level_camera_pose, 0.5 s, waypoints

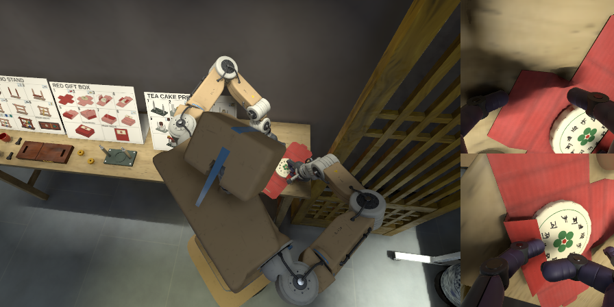R 222 1110 494, -21 92 33, -49 -39 78, 0, tips 0 0 146, 0 12 108. L 146 1131 624, 30 95 -4, 94 -30 -14, 59, tips 0 38 138, 0 -37 138. Base. Camera 1148, -5 88 48, 100 5 0
R556778373479592533451461578000t500500500i500500500 L537783406530595496594470486059t500500500i500500500 B500500500

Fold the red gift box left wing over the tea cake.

R555779373479592533451461578002t500493502i500501501 L538783405530595495594469486060i500499501
